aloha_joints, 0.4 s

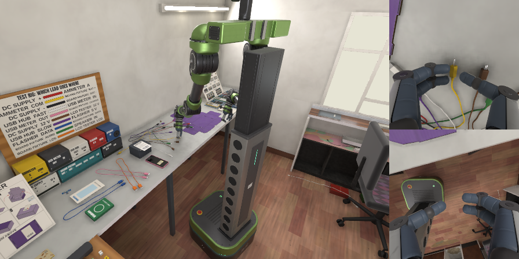R joints 31 -18 112 30 -112 60, 311 -309 916, 3 -10 -99, 10 -99 10, 27, tips 0 -22 129, 12 22 131, -12 22 131. L joints -24 23 46 -15 -102 -23, 500 65 816, 7 -4 -100, -66 74 -8, 16, tips 0 18 127, 12 -15 130, -12 -15 130. Torso joints 787. Base. Camera -677 970 1757, 64 -58 -50, -67 -74 2
[-0.415, 0.407, 0.808, -0.263, -1.773, -0.394, 0.13, 0.000, 0.018, 0.127, 0.012, -0.015, 0.130, -0.012, -0.015, 0.130, 0.533, -0.310, 1.951, 0.522, -1.954, 1.055, 0.21, 0.000, -0.022, 0.129, 0.012, 0.022, 0.131, -0.012, 0.022, 0.131, 0.787, 0.000, 0.000, 0.000]

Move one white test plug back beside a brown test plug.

[-0.298, 0.111, 1.398, -0.263, -1.933, -0.385, 0.16, 0.000, 0.019, 0.129, 0.012, -0.018, 0.131, -0.012, -0.018, 0.131, 0.233, -0.285, 1.914, 0.342, -1.959, 0.671, 0.21, 0.000, -0.022, 0.129, 0.012, 0.022, 0.130, -0.012, 0.022, 0.131, 0.787, 0.000, 0.000, 0.000]
